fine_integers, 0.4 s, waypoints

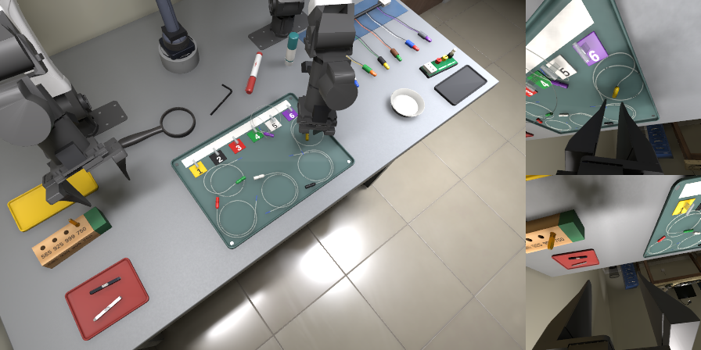R 310 -308 138, 63 7 -77, -7 100 3, 75. L 383 126 38, 28 -24 -93, 64 77 0, 23. Camera 638 -242 700, -30 29 -91, 59 80 6
31011,-30782,13786,-748,24500,669,7500,38346,12607,3760,9517,26184,-1838,2297

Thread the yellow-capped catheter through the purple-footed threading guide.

31009,-30778,13784,-750,24501,669,7500,38675,12900,1666,9261,26142,-1822,2297
